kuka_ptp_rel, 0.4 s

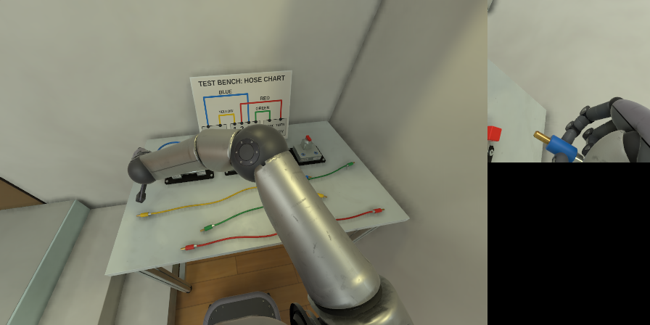R joints 117 -15 55 76 57 41 -119, 567 232 138, 55 -17 -82, 58 78 23, 3, tips 15 27 91, 18 48 92, 6 38 53, -9 36 47. Torso joints 760. Base. Camera 129 -12 581, 66 -10 -74, -15 -99 0

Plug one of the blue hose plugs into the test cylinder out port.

PTP_REL {A1 -2.18, A2 0.90, A3 -3.25, A4 1.35, A5 -11.31, A6 -0.65, A7 -6.51}
GRIP(0.0)
SET_thumb({thumb_x 1.2, thumb_y 0.1, thumb_z -0.8})
